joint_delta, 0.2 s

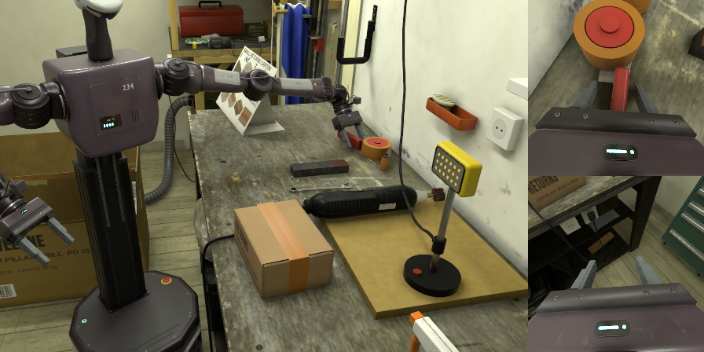R joints 63 110 -75 131 -26 5 -96, 455 -325 110, 66 38 -65, 50 -86 1, 70. L joints 60 72 -105 5 -18 71 -107, 384 830 20, 64 -7 -77, -12 -99 -1, 66. Torso joints 721. Base. Camera 1393 -509 765, -67 57 -48, 65 76 1

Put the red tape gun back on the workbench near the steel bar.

R500501499501501500499500 L494530642512300434323500
